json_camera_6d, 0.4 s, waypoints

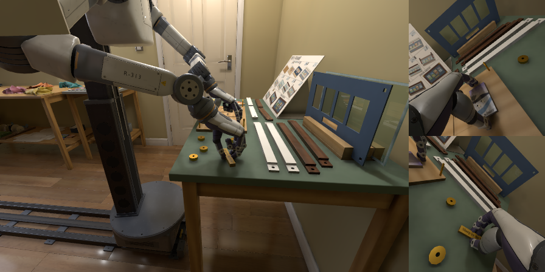R 70 52 534, 6 91 40, 99 -11 9, 11, tips 15 32 125, 24 57 126, 7 58 125, -10 40 64, -21 39 58. L 90 -69 780, 6 94 33, -98 -1 19, 93, tips 15 7 124, 23 -100 126, 7 -101 125, -10 -41 62, -22 -40 56. Base. Camera 1078, -3 -92 -40
{"right": {"position": [0.070, 0.052, 0.534], "rotation": [-0.129, -0.395, 0.910, 0.990, -0.109, 0.093], "gripper": 0.011, "thumb": [0.015, 0.032, 0.125], "index": [0.024, 0.057, 0.126], "middle": [0.007, 0.058, 0.125], "ring": [-0.010, 0.040, 0.064], "little": [-0.021, 0.039, 0.058]}, "left": {"position": [0.090, -0.069, 0.780], "rotation": [-0.178, 0.337, -0.925, -0.982, -0.007, 0.186], "gripper": 0.093, "thumb": [0.015, 0.007, 0.124], "index": [0.023, -0.100, 0.126], "middle": [0.007, -0.101, 0.125], "ring": [-0.010, -0.041, 0.062], "little": [-0.022, -0.040, 0.056]}, "base": [0.000, 0.000, 0.000]}

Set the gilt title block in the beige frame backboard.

{"right": {"position": [0.071, 0.053, 0.535], "rotation": [-0.129, -0.395, 0.910, 0.989, -0.112, 0.092], "gripper": 0.000, "thumb": [0.016, 0.042, 0.122], "index": [0.023, 0.051, 0.123], "middle": [0.005, 0.054, 0.123], "ring": [-0.010, 0.040, 0.059], "little": [-0.020, 0.040, 0.055]}, "left": {"position": [0.091, -0.071, 0.779], "rotation": [-0.178, 0.337, -0.925, -0.982, -0.007, 0.186], "gripper": 0.092, "thumb": [0.015, 0.007, 0.124], "index": [0.023, -0.101, 0.125], "middle": [0.007, -0.101, 0.125], "ring": [-0.010, -0.041, 0.064], "little": [-0.022, -0.040, 0.057]}, "base": [0.000, 0.000, 0.000]}
